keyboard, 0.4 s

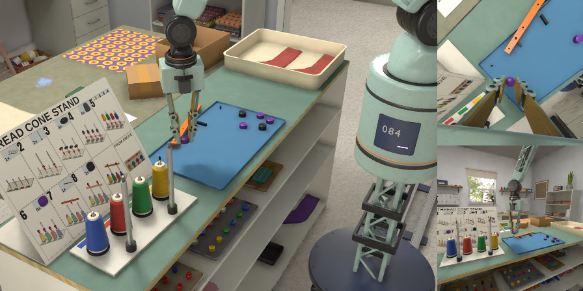R -98 822 1339, 1 100 1, 98 -1 21, 26. Base. Camera 931, 0 54 84, 100 -1 0

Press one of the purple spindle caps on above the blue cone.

> a65 r20 s69 q10 x9
